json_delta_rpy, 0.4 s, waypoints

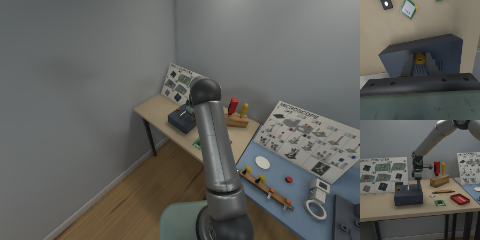R 652 -3 91, 0 0 -100, -60 80 0, 25. Head -5 46. Camera 13 143 740, 69 -6 -72, -8 -100 0

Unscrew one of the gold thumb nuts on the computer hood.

{"arm": {"position": {"x": -0.1, "y": 0.0, "z": 0.0}, "rotation": {"roll": 0.2, "pitch": -0.3, "yaw": 52.5}, "grip": 0.15}, "head": {"pan": -0.1, "tilt": 0.0}}
